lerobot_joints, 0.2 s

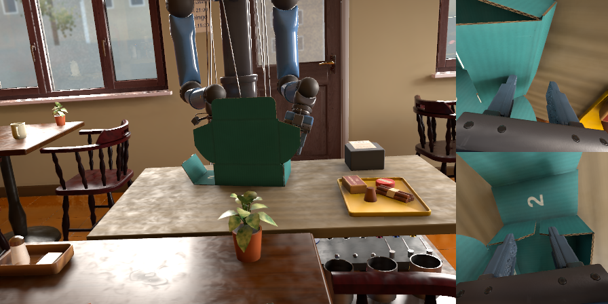R joints -24 3 98 -2 -96 -55, 436 -65 85, 8 -1 -100, -98 20 -8, 52. L joints 8 -4 105 22 -82 -16, 486 189 113, 36 -32 -87, 20 94 -27, 48. Torso joints 743. Base. Camera 1863 86 484, -96 -8 -26, -6 100 -7
{"right_j1.pos": -23.9, "right_j2.pos": 2.6, "right_j3.pos": 97.7, "right_j4.pos": -2.1, "right_j5.pos": -96.3, "right_j6.pos": -54.6, "right_grip.pos": 55, "left_j1.pos": 7.7, "left_j2.pos": -4.0, "left_j3.pos": 105.0, "left_j4.pos": 21.9, "left_j5.pos": -82.0, "left_j6.pos": -15.7, "left_grip.pos": 51, "t1.pos": 742.8, "forward.pos": 0.0, "left.pos": 0.0, "turn_left.pos": 0.0}

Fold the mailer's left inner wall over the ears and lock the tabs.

{"right_j1.pos": -23.8, "right_j2.pos": 2.4, "right_j3.pos": 95.4, "right_j4.pos": -2.7, "right_j5.pos": -94.0, "right_j6.pos": -54.6, "right_grip.pos": 55, "left_j1.pos": 4.4, "left_j2.pos": -4.1, "left_j3.pos": 105.7, "left_j4.pos": 17.9, "left_j5.pos": -80.6, "left_j6.pos": -13.5, "left_grip.pos": 86, "t1.pos": 741.7, "forward.pos": 0.0, "left.pos": 0.0, "turn_left.pos": 0.0}
